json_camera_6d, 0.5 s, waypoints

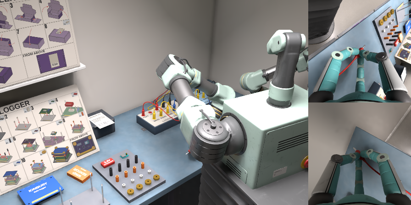R 554 20 1691, 56 47 68, -62 78 -3, 4, tips 0 -7 144, 12 3 145, -10 3 145. L 157 180 1401, -52 86 0, -58 -35 -74, 4, tips 0 7 145, 11 -3 145, -11 -3 145. Base. Camera 910, 0 -87 -49
{"right": {"position": [0.554, 0.020, 1.691], "rotation": [0.549, 0.408, -0.729, -0.625, 0.780, -0.034], "gripper": 0.004, "thumb": [0.000, -0.007, 0.144], "index": [0.012, 0.003, 0.145], "middle": [-0.010, 0.003, 0.145]}, "left": {"position": [0.157, 0.180, 1.401], "rotation": [0.629, 0.382, -0.677, -0.580, -0.348, -0.736], "gripper": 0.004, "thumb": [0.000, 0.007, 0.145], "index": [0.011, -0.003, 0.145], "middle": [-0.011, -0.003, 0.145]}, "base": [0.000, 0.000, 0.000]}

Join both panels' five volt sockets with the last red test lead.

{"right": {"position": [0.469, -0.053, 1.692], "rotation": [0.192, 0.659, -0.727, -0.931, 0.357, 0.079], "gripper": 0.000, "thumb": [0.000, -0.006, 0.143], "index": [-0.006, 0.000, 0.135], "middle": [0.008, 0.000, 0.135]}, "left": {"position": [0.116, 0.086, 1.441], "rotation": [0.749, 0.410, -0.521, -0.592, 0.061, -0.803], "gripper": 0.000, "thumb": [0.000, 0.003, 0.143], "index": [-0.006, 0.002, 0.135], "middle": [0.007, 0.002, 0.135]}, "base": [0.000, 0.000, 0.000]}
